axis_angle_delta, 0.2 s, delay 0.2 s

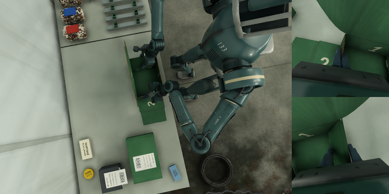R 464 -18 865, 39 4 -92, 9 -100 0, 49. L 475 195 859, 70 8 -71, 10 -99 0, 2. Base. Camera 480 335 1822, -2 -14 -99, -99 11 0

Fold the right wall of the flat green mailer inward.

right position: 0.3 -1.2 -1.8; rotation: -0.08 -0.95 -0.30 0.7; gripper: 3.2
left position: 0.0 0.0 -0.8; rotation: 0.67 -0.60 -0.44 0.5; gripper: 0.0
base: 0.0 0.0 0.0
